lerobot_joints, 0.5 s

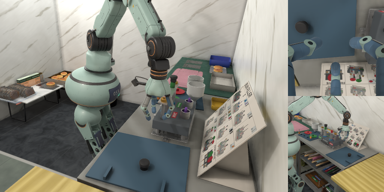R joints 39 39 86 5 51 -100, 444 -357 176, 1 0 -100, 53 85 1, 52, tips 0 -34 146, 29 17 147, -30 16 146. Torso joints 313. Base. Camera 604 -993 543, -29 87 -41, 94 34 5
{"j1.pos": 38.8, "j2.pos": 38.9, "j3.pos": 85.5, "j4.pos": 4.7, "j5.pos": 51.5, "j6.pos": -99.5, "grip.pos": 36, "thumb_x.pos": 0.0, "thumb_y.pos": -33.9, "thumb_z.pos": 146.2, "index_x.pos": 29.1, "index_y.pos": 16.9, "index_z.pos": 146.6, "middle_x.pos": -29.7, "middle_y.pos": 16.2, "middle_z.pos": 146.0, "t1.pos": 313.0, "forward.pos": 0.0, "left.pos": 0.0, "turn_left.pos": 0.0}

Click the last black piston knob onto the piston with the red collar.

{"j1.pos": 44.2, "j2.pos": 54.8, "j3.pos": 69.5, "j4.pos": 4.4, "j5.pos": 52.1, "j6.pos": -104.2, "grip.pos": 36, "thumb_x.pos": 0.0, "thumb_y.pos": -33.2, "thumb_z.pos": 146.2, "index_x.pos": 29.0, "index_y.pos": 17.0, "index_z.pos": 146.3, "middle_x.pos": -29.7, "middle_y.pos": 16.4, "middle_z.pos": 146.0, "t1.pos": 313.0, "forward.pos": 0.1, "left.pos": 0.0, "turn_left.pos": 0.0}
